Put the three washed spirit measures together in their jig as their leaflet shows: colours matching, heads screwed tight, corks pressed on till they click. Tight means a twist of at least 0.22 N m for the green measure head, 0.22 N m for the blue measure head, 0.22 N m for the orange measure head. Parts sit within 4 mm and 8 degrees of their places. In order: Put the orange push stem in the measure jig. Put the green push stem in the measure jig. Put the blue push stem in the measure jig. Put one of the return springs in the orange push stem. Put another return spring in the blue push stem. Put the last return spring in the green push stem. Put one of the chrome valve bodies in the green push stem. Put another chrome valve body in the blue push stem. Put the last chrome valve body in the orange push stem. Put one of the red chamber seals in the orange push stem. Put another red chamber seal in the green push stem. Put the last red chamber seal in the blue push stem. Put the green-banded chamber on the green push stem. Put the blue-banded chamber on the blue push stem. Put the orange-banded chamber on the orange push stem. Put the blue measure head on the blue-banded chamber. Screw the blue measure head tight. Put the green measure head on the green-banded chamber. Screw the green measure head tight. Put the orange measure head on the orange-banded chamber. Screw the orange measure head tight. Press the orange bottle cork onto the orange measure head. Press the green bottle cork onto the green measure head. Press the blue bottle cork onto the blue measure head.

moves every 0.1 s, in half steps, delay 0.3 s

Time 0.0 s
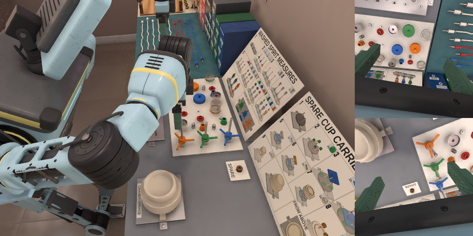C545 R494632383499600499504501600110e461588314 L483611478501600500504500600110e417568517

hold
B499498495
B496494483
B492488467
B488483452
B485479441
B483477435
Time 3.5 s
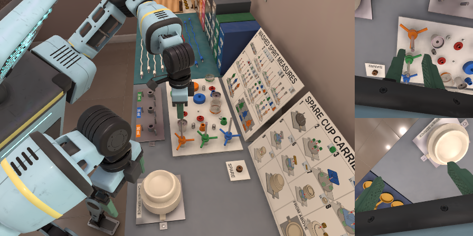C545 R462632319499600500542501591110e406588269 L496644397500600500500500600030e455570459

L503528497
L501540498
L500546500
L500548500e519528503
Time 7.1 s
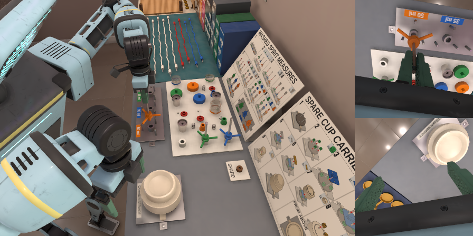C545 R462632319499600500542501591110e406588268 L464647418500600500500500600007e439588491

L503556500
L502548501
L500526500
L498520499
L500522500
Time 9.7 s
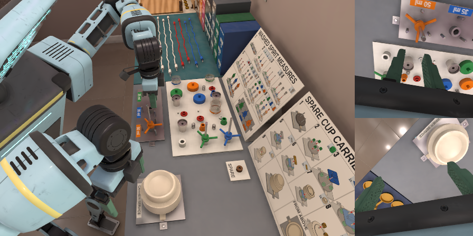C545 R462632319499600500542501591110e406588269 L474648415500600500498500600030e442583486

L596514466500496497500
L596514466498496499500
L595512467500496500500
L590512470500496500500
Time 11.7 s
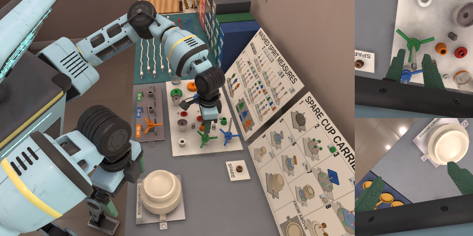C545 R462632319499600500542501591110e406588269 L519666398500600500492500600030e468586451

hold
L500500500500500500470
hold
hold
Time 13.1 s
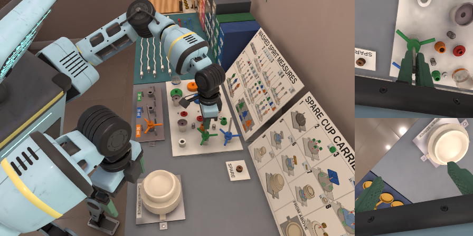C545 R463632319499600500542501591110e406588269 L519659398500600500492500600007e466583452

L460480555
L447494570
L438500578
L434502583
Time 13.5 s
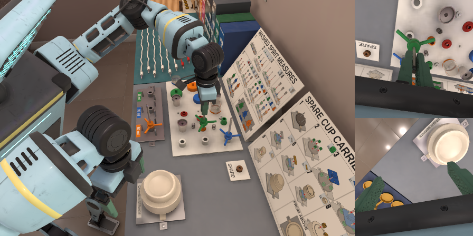C545 R462632319499600500542500591110e406588268 L514646404500600500492500600007e460579461

L434502583
L434502583
L434504583
L439504579
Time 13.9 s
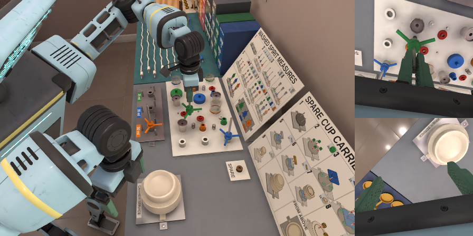C545 R462632319499600500542500591110e406588269 L503646419501600500492500600007e452582476

L444504573
L449504564502500501500e473658532
L462504546e483614512
L473504535e481550507
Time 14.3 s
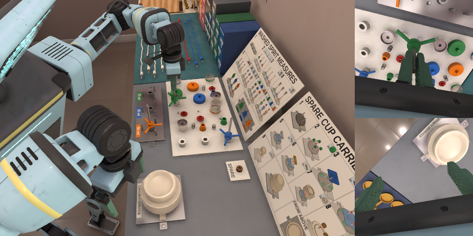C545 R462632319499600500542500591110e406588268 L488647437501600499492501600007e439601496

L479502529e473512514
L480500527e469502516
L481500526e469500516
L481500526e470502514
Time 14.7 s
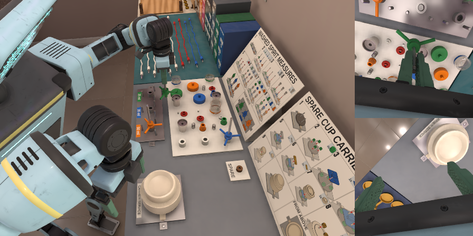C545 R463633319499600500542501591110e406588268 L479648448500600500492501600007e432626501

L477500528e463502516
L469500537e455502517
L464502546e442504520
L461502550e435502519
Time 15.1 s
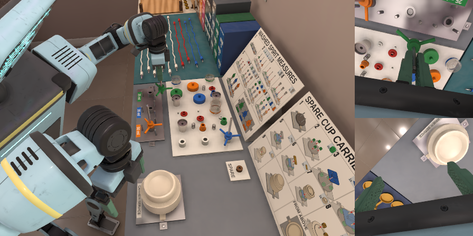C545 R462633319499600500542501591110e406588268 L475648453500600500492500600007e427626503

L457504555e426502517
L454512558e418504515
L464520546e426500511
L477526528e445490506
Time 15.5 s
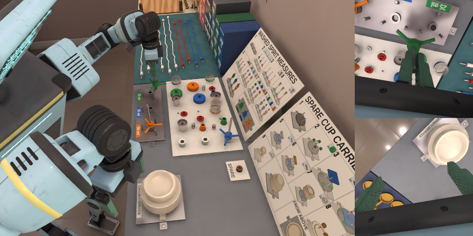C545 R462632319499600500542500591110e406588269 L468648463500600500492500600007e415627507

L490518512e472490503
hold
hold
L500500500
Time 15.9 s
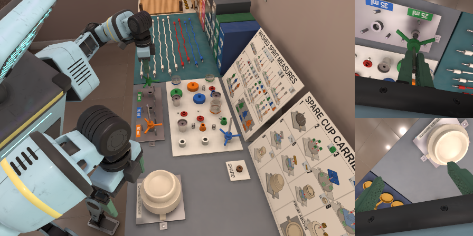C545 R462632319499600500542501591110e406588268 L460652472500600500492500600007e399627510

L500504500
L500530500
L500556500
L499550502
L500528500
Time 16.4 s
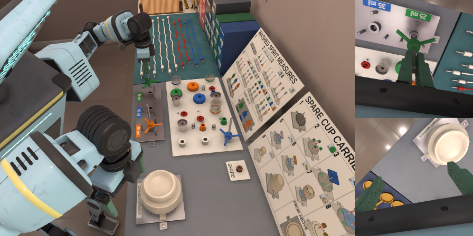C545 R462632319499600500542501591110e406588269 L460654473500600500492500600007e397626510

L500520500
L500522500
L500520500
L500514500
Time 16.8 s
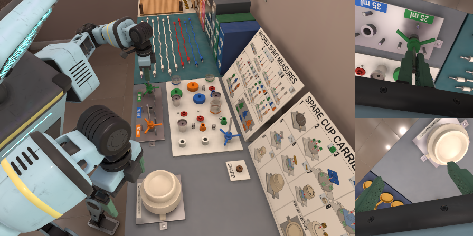C545 R462632319499600500542501591110e406588269 L460663473500600500492500600007e395627510

hold
hold
hold
L500500500500500500523
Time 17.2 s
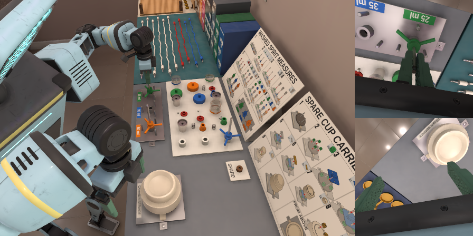C545 R462632319499600500542501591110e406588269 L460667473500600500492500600007e394628510

hold
hold
hold
hold
hold
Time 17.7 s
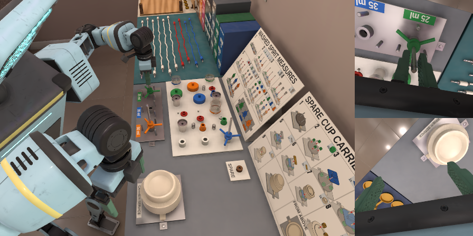C545 R462632319499600500542501591110e406588269 L460667473500600500492500600022e394628510

L500492500
L500474500
L504454498
L509442492
L520446483
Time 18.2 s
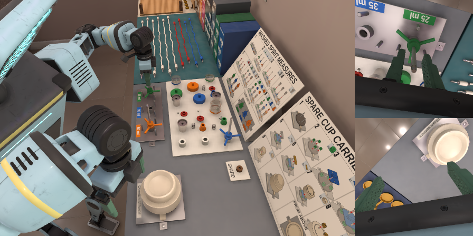C545 R462632319499600500542501591110e406588269 L460667473500600500492500600030e394628510

L538466467e561474499
L557484451
L570494438
L578498432
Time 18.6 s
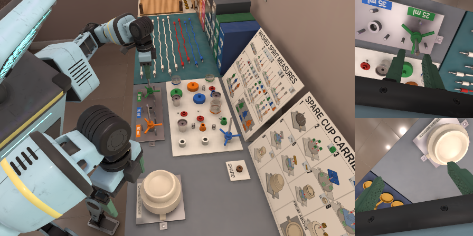C545 R462632319499600500542501591110e406588269 L463654470500600500492500600030e404625509

L580498429
L579498427
L579500427
L580500429
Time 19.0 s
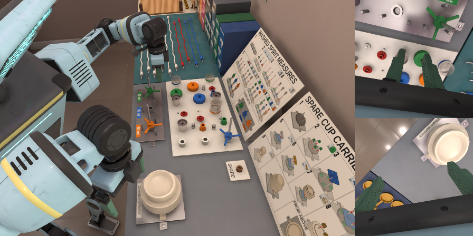C545 R462632319499600500542501591110e406588269 L477653458500600500492500600030e421620506

L579498430
L579498430
L580498429
L582498430e567468426
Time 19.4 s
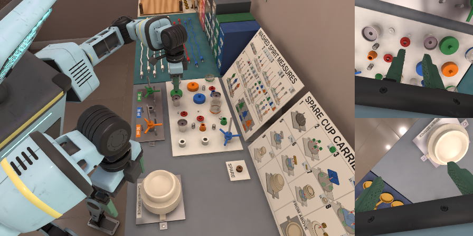C545 R462632319499600500542501591110e406588269 L494653442499600500492500600030e442615496

L582498430e564474420
L582498430
L579500430
L579498430
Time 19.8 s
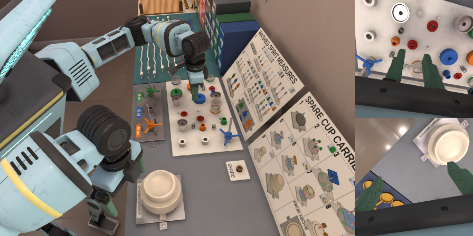C545 R462632319499600500542501591110e406588269 L511652427499600500492500600030e458609481

L579498430
L571500440
L553500455
L533498473
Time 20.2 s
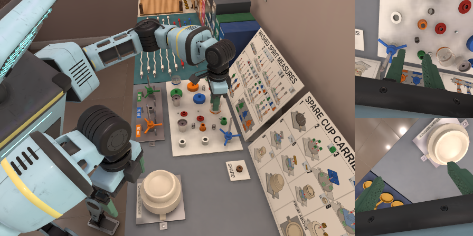C545 R462632319499600500542501591110e406588269 L531652409499600500492500600030e473605454

hold
L504500501
hold
hold
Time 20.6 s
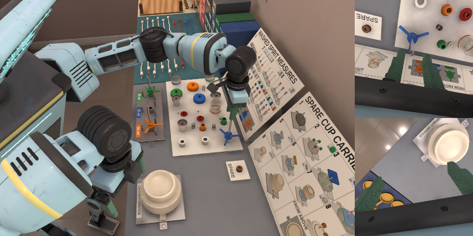C545 R463632319499600500542501591110e406588269 L541651400499600500492500600030e476604441

hold
L498514499
L497530497
L497544500
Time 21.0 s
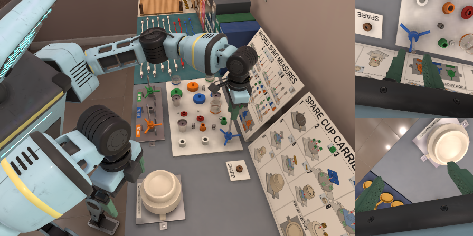C545 R462632319499600500542501591110e406588269 L541651400500600500492500600030e476604441

L500550500
L500544500e501524506
L500528500e503522503
L500516500e500512503
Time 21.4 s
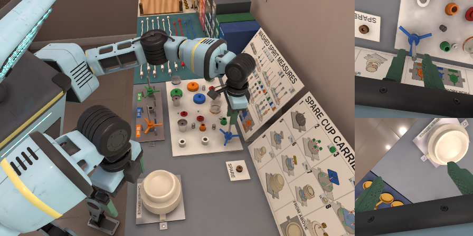C545 R462632319499600500542501591110e406588269 L541659400500600500492500600030e476606442

L500510500
L500502500
hold
hold
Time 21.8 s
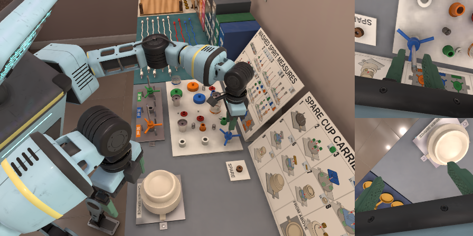C545 R462632319499600500542501591110e406588268 L541664400500600500492500600030e476611443

L500500500500500500470
hold
hold
hold
hold
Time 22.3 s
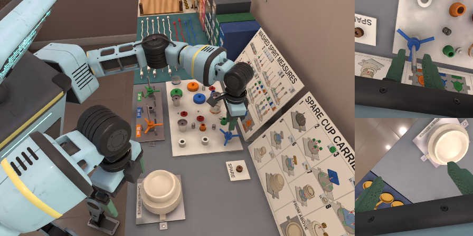C545 R462632319499600500542501591110e406588269 L541665400500600500492500600022e476611443

hold
L500498500
L500480500
L500458500
L500430500
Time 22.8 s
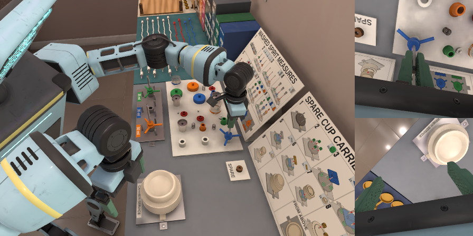C545 R462632319499600500542501591110e406588269 L541665400500600500492500600007e476611443

L497412500
L485422508
L469446518
L446472533
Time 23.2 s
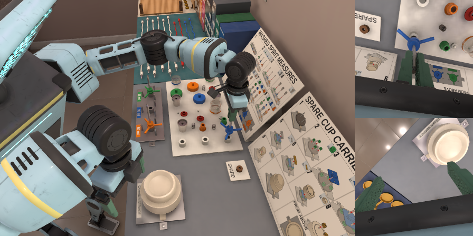C545 R462632319499600500542501591110e406588269 L540651400500600500492500600007e476604442

L427490544
L412500552e462510601
L407502553e459520596
L406502554
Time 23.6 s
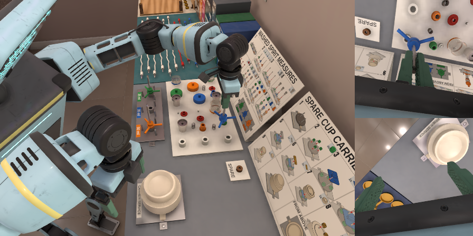C545 R463632319499600500542501591110e406588269 L530643407501600500492500600007e471601456

L406500554
L404504556
L404504556
L406508554
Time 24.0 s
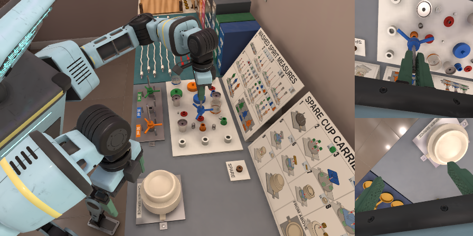C545 R462632319499600500542501591110e406587269 L512644417501600500492500600007e464604472

L407512553
L407514553
L406516554
L407516555
